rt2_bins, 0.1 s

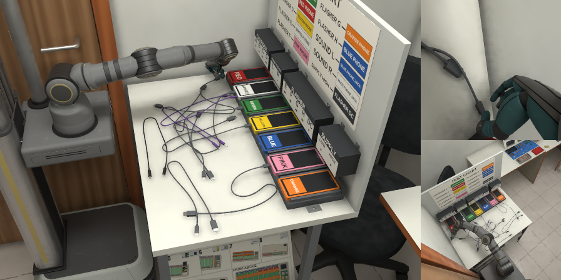R 601 221 819, 32 20 -93, -53 85 0, 12, tips 15 22 90, 14 57 91, 5 37 62. Base. Camera 255 -1233 1760, 16 74 -65, 97 -22 -1

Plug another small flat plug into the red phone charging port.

0 129 128 123 128 128 128 217 128 128 128 128 128 128 128 128 128 128 128 128
